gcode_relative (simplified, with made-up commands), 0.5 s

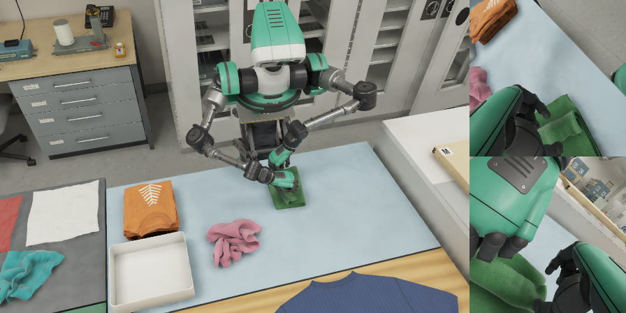R 571 -40 881, 0 27 -96, 1 96 27, 25, tips 15 19 124, 15 75 125, 7 44 74, -10 40 66, -22 39 59. L 444 -38 877, -2 26 -96, -7 96 26, 24, tips 15 -20 125, 15 -74 125, 6 -43 74, -10 -40 66, -21 -39 60. Base. Camera 1510 -416 2077, -69 12 -71, 17 98 -1

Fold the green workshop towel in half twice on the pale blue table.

T1 G91 G1 X-5.4 Y7.2 Z3.2 A-13.1 B0.2 C-0.1 S31.6
T1 M100 (thumb) -0.2 -3.0 0.0
T1 M100 (index) 0.0 2.1 0.0
T2 G91 G1 X0.7 Y7.1 Z2.7 A-13.0 B-0.8 C0.1 S30.1
T2 M100 (thumb) -0.3 3.8 0.0
T2 M100 (index) 0.0 -4.0 0.0
